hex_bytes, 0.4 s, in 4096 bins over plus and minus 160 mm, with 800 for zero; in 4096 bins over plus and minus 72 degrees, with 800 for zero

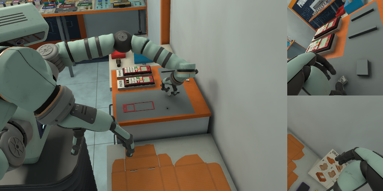R -91 359 317, 0 100 0, 100 0 3, 81, tips 13 -10 103, 18 89 104, 3 90 105. L 92 729 982, 3 100 4, 76 0 -65, 11, tips 15 -23 90, 15 -56 92, 5 -37 62. Base. Camera 1666, -2 60 80, 100 4 0

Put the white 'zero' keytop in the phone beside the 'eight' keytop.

8008008008008008000008008008008008008008008008007FF80287D800800800DAF800800800800800800800800800800800800
